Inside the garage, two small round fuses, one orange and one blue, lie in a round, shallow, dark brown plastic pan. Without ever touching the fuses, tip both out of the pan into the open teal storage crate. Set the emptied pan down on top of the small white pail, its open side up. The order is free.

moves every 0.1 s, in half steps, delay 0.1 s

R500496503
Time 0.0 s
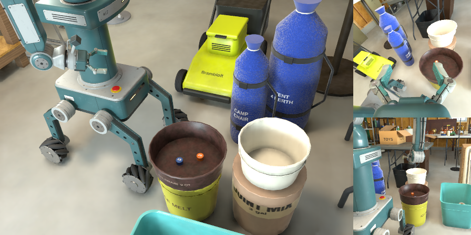C542 R432645486595526515508528404070

B501495496
B505483486
B509468475
B512455465
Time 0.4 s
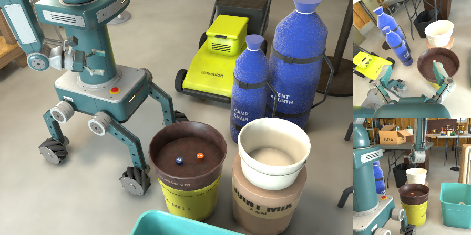C542 R429645481596527512505527404070

R496502493 B512448460
B512450461
B510460467
B507474477
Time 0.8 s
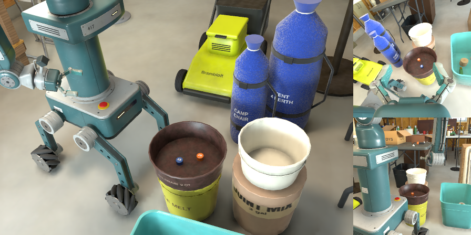C542 R413645454596526501494528404070

B503490490
hold
R504494507
hold
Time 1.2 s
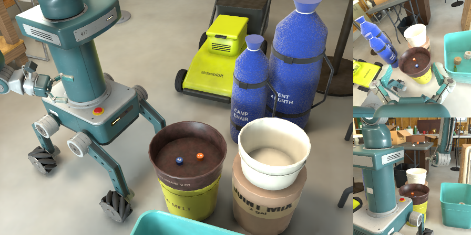C542 R410645450596526499491528404070

hold
hold
R517516508497496506486 B500501500
R537534519495492511500
